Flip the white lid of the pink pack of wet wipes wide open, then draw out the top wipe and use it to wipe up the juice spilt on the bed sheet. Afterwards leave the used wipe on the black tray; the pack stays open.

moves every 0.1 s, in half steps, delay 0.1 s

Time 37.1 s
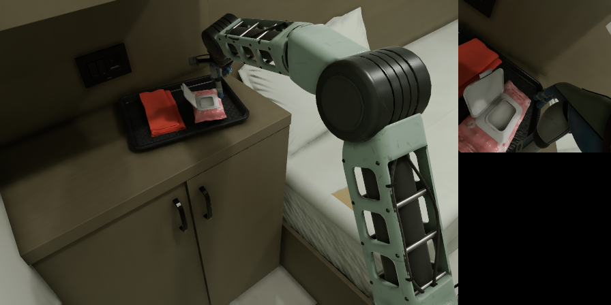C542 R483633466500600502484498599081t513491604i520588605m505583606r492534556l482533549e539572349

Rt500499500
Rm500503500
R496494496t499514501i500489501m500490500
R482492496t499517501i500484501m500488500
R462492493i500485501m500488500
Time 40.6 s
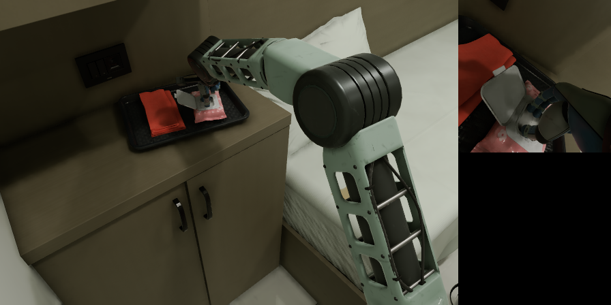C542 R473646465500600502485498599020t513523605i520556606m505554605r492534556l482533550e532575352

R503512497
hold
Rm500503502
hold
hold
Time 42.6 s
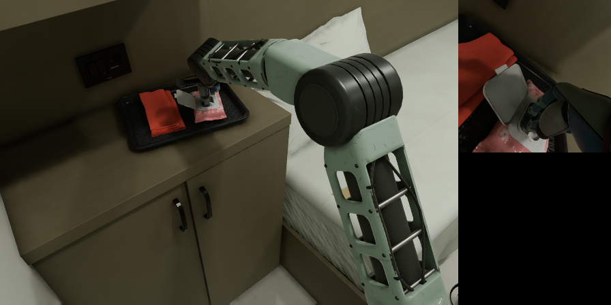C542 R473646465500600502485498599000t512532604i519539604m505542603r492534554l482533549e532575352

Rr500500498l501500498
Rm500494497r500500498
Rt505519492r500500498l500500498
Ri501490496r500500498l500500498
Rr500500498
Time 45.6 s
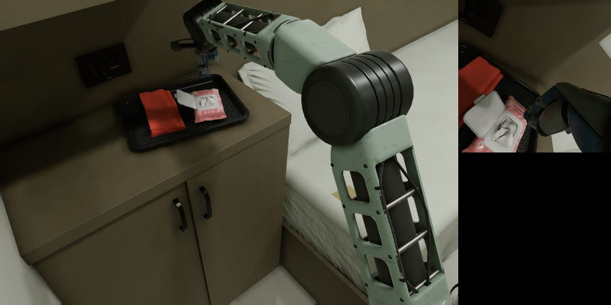C542 R474623465500600502485498599000t513539602i521541605m505539604r491536547l482535543e534573350

Rr500499503
Rt499497500i501500500m500503501l500499502
Rr500499502
Ri500501500
Ri500501500m499503501
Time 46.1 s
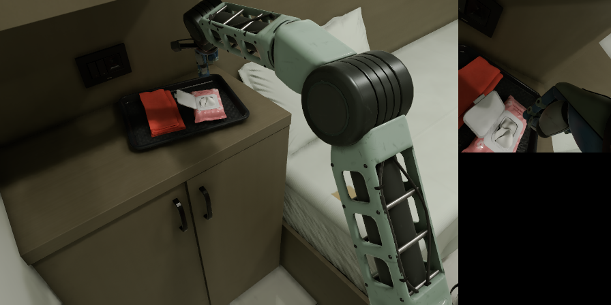C542 R474623465500600502485498599000t513538601i522540605m504540603r492534550l482534545e534573350

Rt499497501
R501500499t499496501i501502501m499504502l501500501
R501512499t499491501i502507502m500508502r500500502
R501528496t499485502i502515503m499514503r500500503l500500502
R500544494t500485502i500513501m501514501l500500503
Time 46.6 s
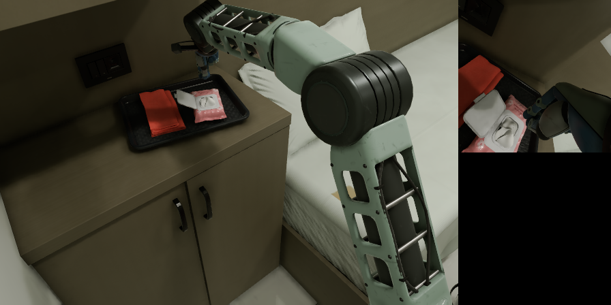C542 R474626465500600502485498599003t512530602i522545606m504548605r492534552l482534547e534573350

R497550494t500491501i500514501
R499548496i500508499r500500502
R501540496i499504499
R501530496t501500501
R500524497l500499501
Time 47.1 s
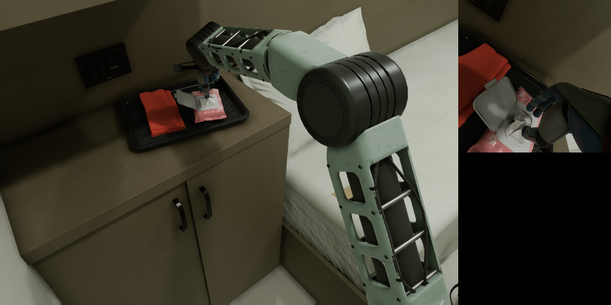C542 R473639465500600502485498599023t512521603i521557606m504557606r492534555l482534549e533574350

R501522499m501499500
R501522499t500501500i499499499e506504509
R501518499t500501500e506504509
R501514499e501502504
Re497500500
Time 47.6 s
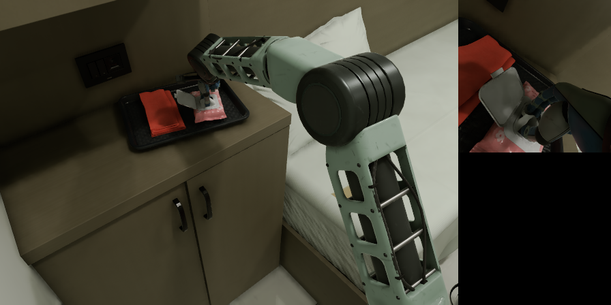C542 R473645465500600502485498599021t512522604i520556605m505556606r492534555l482533550e533575352

hold
R503496497
hold
Rt500504500i500496500m500494499
hold
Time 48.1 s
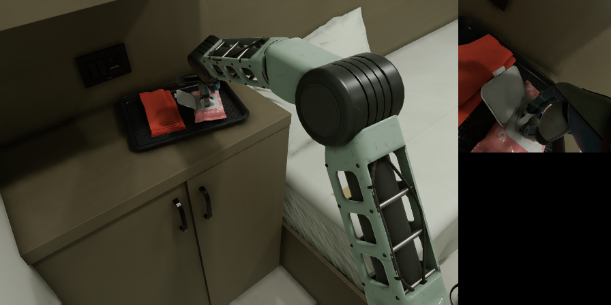C542 R473645465500600502485498599020t513523604i520555605m505555606r492534555l482533550e533575352

Ri500496500m500494499
Rt500503500i500495500m500495500
Rt500503500
Rt500503500i500495500m500496500
Rt500504500i500495500m500495500
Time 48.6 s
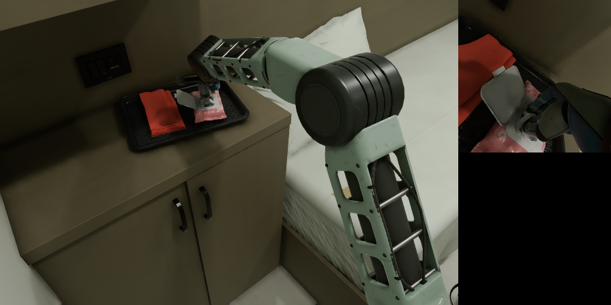C542 R473645465500600502485498599007t513528604i520548605m505547605r492534555l482533550e533575352

Rt500504500i500495500m500495500
Rt500504500i500495500m500495500
Rt500504500i500494499m500495500
Rt500505500i500494498m500495500
Rt500506499
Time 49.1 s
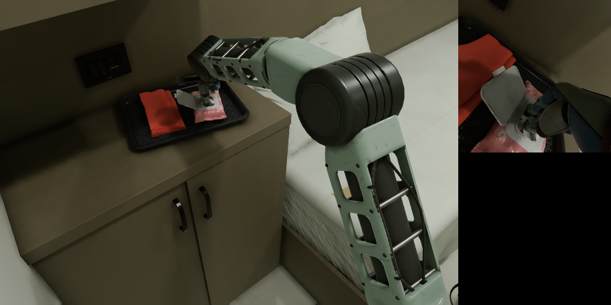C542 R473645465500600502485498599000t513530605i521541605m506542607r492534555l482533550e533575352

Rt500506499m499497498
Rt501514495i498495498m498492495l501500499
Rt503526489i496490496m498487492r500500498l501500498
Rt505534481i494486493m498482489
Rt505534481m498482489r500500498l501500498
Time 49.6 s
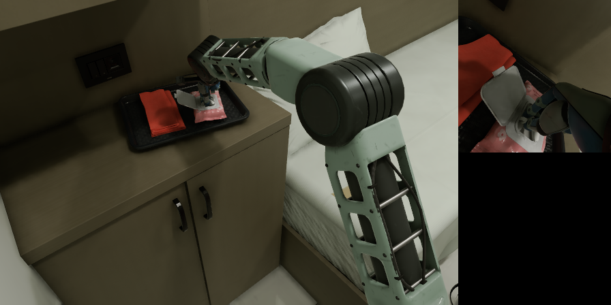C542 R473645465500600502485498599000t512532605i521539604m505541606r492534554l482533548e533575352

Rr500500498l501500498
R501498499i494486493r500500498
Rr500500498l500500498
Rr500500498l500500498
Rr500500498
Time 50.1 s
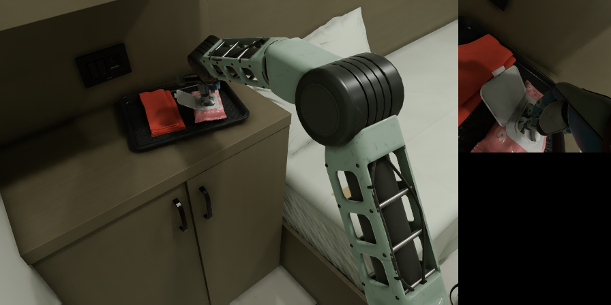C542 R473645465500600502485498599000t512533605i520539605m506541606r492534551l483533546e533575352

R501496499r500500498l500500498
R501488499r500500498
R501482496l500501499
R501478496r500501498
R501476499
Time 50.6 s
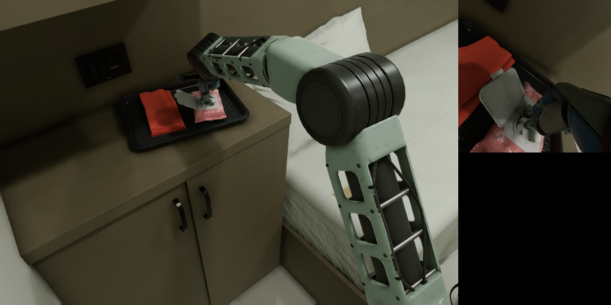C542 R473643465500600502485498599000t512533605i520539604m506541606r492534548l482533544e533575351

R503476500l500501499
R501476499m497482488r499501499
R501472499
R501464499l500501500
R501458499r500501500
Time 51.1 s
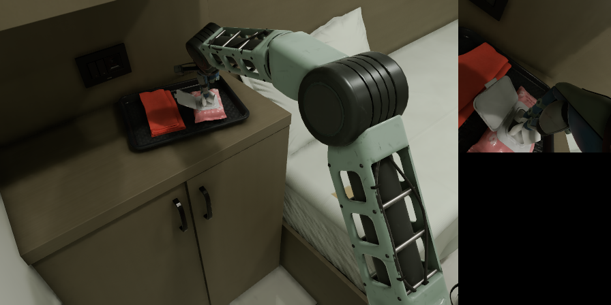C542 R474636465500600502485498599000t512533605i520539604m505541606r491535547l482535543e534574351

R503456497
R504454499
R503454500
R503460500
R503468500
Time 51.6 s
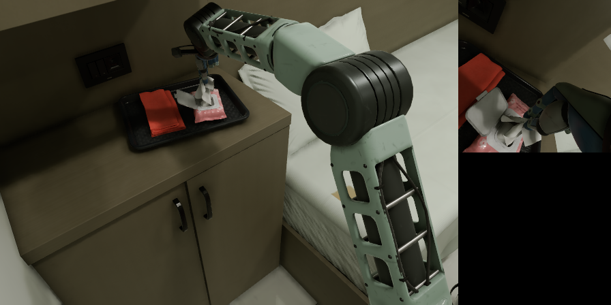C542 R474625465500600502485498599000t512533605i520539604m505541606r491536547l482535543e534573350

R504480499
hold
hold
hold
hold
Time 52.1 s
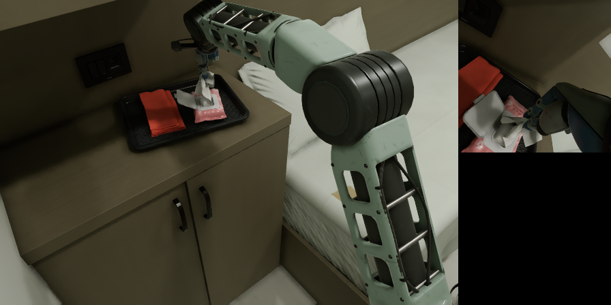C542 R474623465500600502485498599000t512533605i520539604m505541607r491536547l482535543e535573350

hold
hold
hold
hold
hold
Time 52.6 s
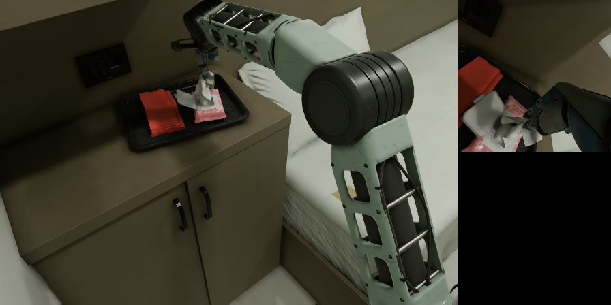C542 R474623465500600502485498599000t512533605i520539604m505541607r491536547l482535543e535573350

hold
hold
hold
hold
hold
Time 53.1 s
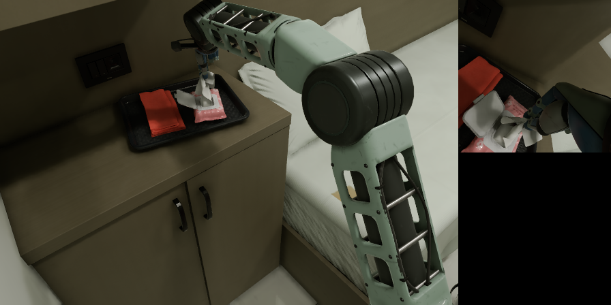C542 R474623465500600502485498599000t512533605i520539604m505541607r491536547l482535543e535573350

hold
hold
hold
hold
hold
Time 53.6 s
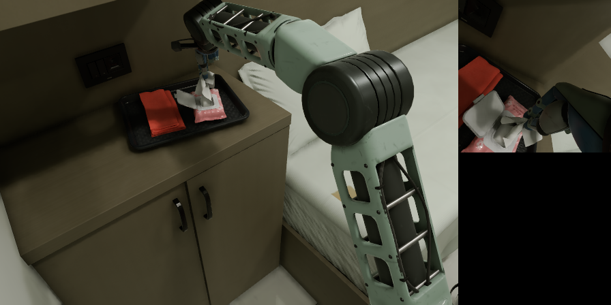C542 R474623465500600502485498599000t512533605i520539604m505541607r491536547l482535543e535573350

hold
hold
hold
hold
hold
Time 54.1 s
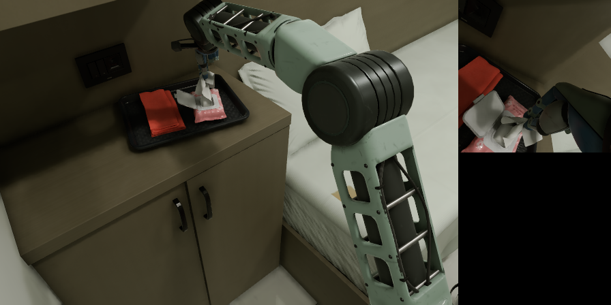C542 R474623465500600502485498599000t512533605i520539605m506541607r491536547l482535543e535573350

hold
hold
hold
hold
hold
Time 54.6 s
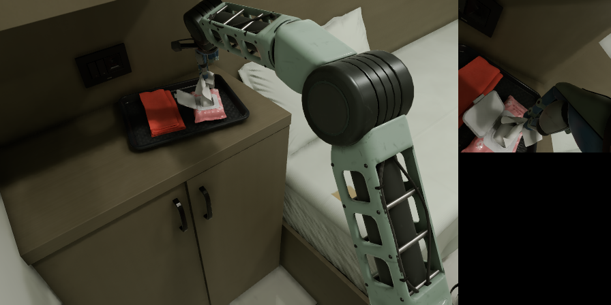C542 R474623465500600502485498599000t512533605i520539604m506541607r491536547l482535543e535573350

hold
hold
hold
hold
hold
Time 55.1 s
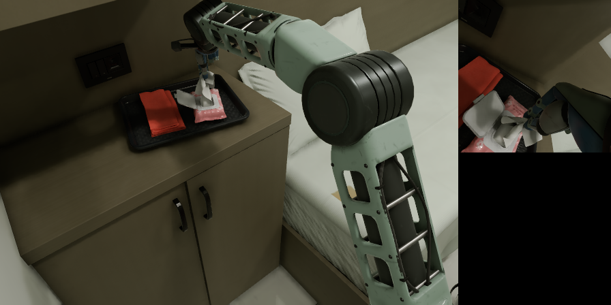C542 R474623465500600502485498599000t512533605i520539605m506541607r491536547l482535543e535573350

hold
hold
hold
hold
hold
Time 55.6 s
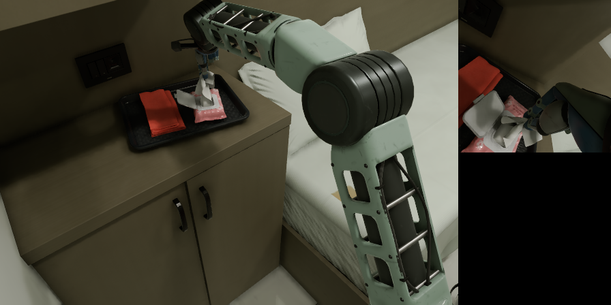C542 R474623465500600502485498599000t512533605i520539605m506541607r491536547l482535543e535573350

hold
hold
hold
hold
hold
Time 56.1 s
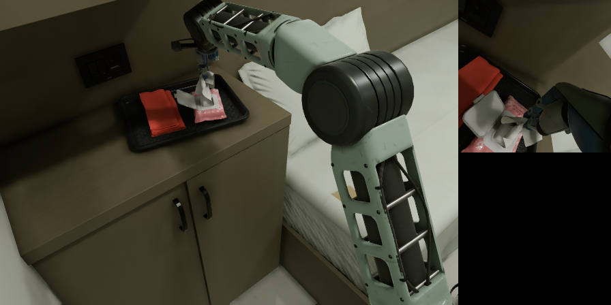C542 R474623465500600502485498599000t512533605i520539605m506541607r491536547l482535543e535573350

hold
hold
hold
hold
hold
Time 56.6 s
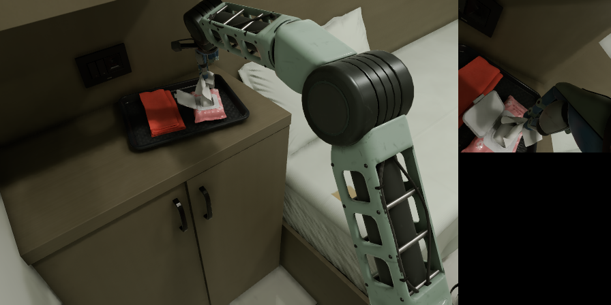C542 R474623465500600502485498599000t512533605i520539605m506541607r491536547l482535543e535573350

hold
hold
R501490496504498501500
R503482494511494503500
R506470492520492506500
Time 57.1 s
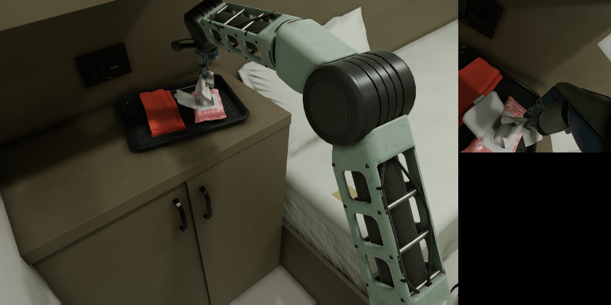C542 R474621465499600505483494598000t512533605i520539604m506541607r491536547l482535543e536572348

R506464489525490506500
R506456489530488507500
R509454489534486509500
R523456486534486509500
R540462483527486507500
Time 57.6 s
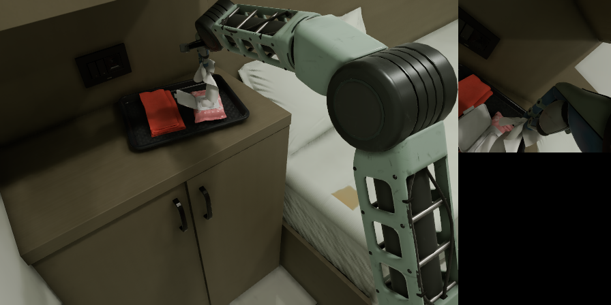C542 R477611464490594532474466590000t512533605i520539604m505541607r491536547l482535543e542564335

R569480485514490503500
R598496488504494501500
R610502486497494500500
R615502485496494499500
R609502485497494500500e554490472
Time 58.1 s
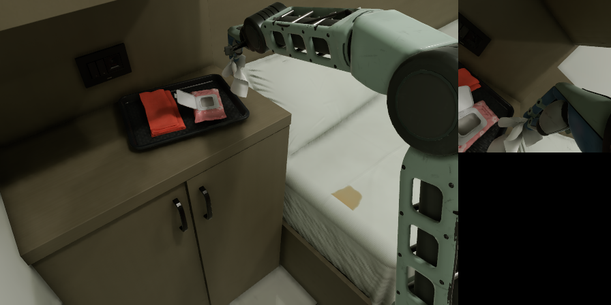C542 R501610460487592536467462586000t512533605i520539604m505541607r491536547l482535543e558559327

R612504485497494500500e543490472
R612504485496494499500e535492473
R610506486496494499500
R610508486496494499500
R609516485496494499500
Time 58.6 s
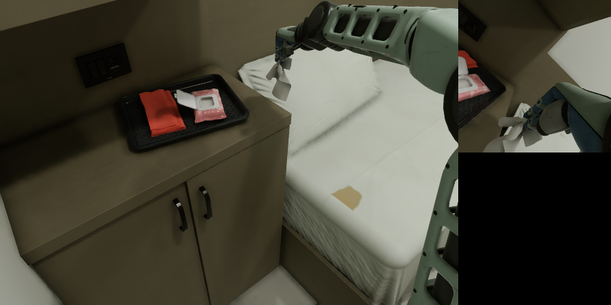C542 R528612457486594532463465586000t512533605i520539604m505541607r491536547l482535543e567558321

R609524485494494497500
R605532486494494497500
R599540486494494497500
R595548488494494497500
R588558489493494496500
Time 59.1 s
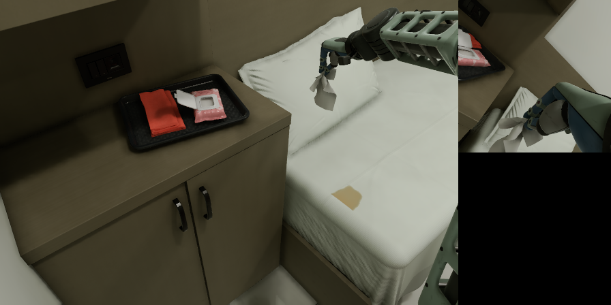C542 R558622454486595527457470585000t512533605i520539604m505541607r491536547l482535543e578558320

R588568489493494496500
R578574490493494496500
R571582492492494494500
R561588493492496494500e554524531
R555592493492496494500
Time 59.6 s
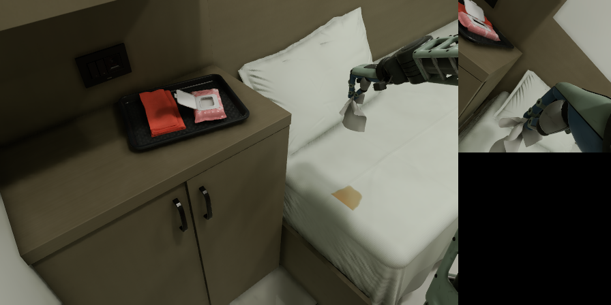C542 R578644452490598519451479585000t512533605i520539604m506541607r491536547l482535543e591563327

R548594495492496494500
R541596496492496494500
R538598496493496496500
R538602496492496494500
R535600496492496494500
